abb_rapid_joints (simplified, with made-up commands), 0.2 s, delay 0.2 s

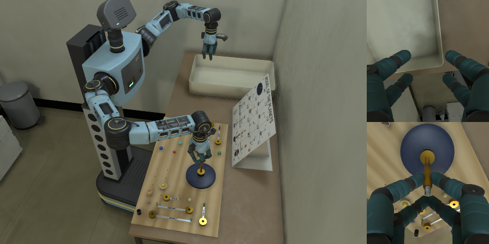R joints 98 47 -100 88 95 -85 66, 531 -248 158, 1 0 -100, 90 -44 1, 3, tips 18 -10 130, 19 9 131, -19 5 130, -19 -4 130. L joints 144 82 -126 115 104 -103 122, 387 371 271, 0 0 -100, 0 -100 0, 43, tips 19 30 131, 19 -29 131, -19 -29 131, -19 29 131. Torso joints 669. Base. Camera 738 -1008 1175, -24 66 -71, 94 34 0
T_ROB_R: MoveAbsJ [97.7,47.5,-100.2,87.7,95.0,-85.3,65.6], v10, fine, tool0;
T_ROB_R: g_MoveTo 3.1;
T_ROB_R: Set_thumb [17.8,-9.8,129.6];
T_ROB_R: Set_index [18.6,9.5,130.8];
T_ROB_R: Set_middle [-18.6,5.2,129.7];
T_ROB_R: Set_ring [-18.6,-4.4,129.9];
T_ROB_L: MoveAbsJ [143.9,81.8,-125.9,114.6,103.8,-103.1,122.2], v10, fine, tool0;
T_ROB_L: g_MoveTo 42.8;
T_ROB_L: Set_thumb [18.6,29.6,131.0];
T_ROB_L: Set_index [18.6,-29.4,131.0];
T_ROB_L: Set_middle [-18.6,-29.4,131.0];
T_ROB_L: Set_ring [-18.6,29.4,131.0];
Set_torso [668.8];
Set_base [0.0,0.0,0.0];

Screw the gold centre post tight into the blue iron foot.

T_ROB_R: MoveAbsJ [98.7,47.3,-101.3,91.0,95.4,-84.7,127.7], v80, fine, tool0;
T_ROB_R: g_MoveTo 0.0;
T_ROB_R: Set_thumb [18.3,11.9,117.3];
T_ROB_R: Set_index [17.6,-25.6,105.8];
T_ROB_R: Set_middle [-18.6,-26.0,106.3];
T_ROB_R: Set_ring [-18.6,26.9,105.9];
T_ROB_L: MoveAbsJ [144.0,81.8,-125.9,114.7,103.8,-103.1,122.2], v10, fine, tool0;
T_ROB_L: g_MoveTo 42.9;
T_ROB_L: Set_thumb [18.6,29.5,131.3];
T_ROB_L: Set_index [18.6,-29.4,131.5];
T_ROB_L: Set_middle [-18.6,-29.4,131.5];
T_ROB_L: Set_ring [-18.6,29.4,131.5];
Set_base [0.0,-0.1,0.0];
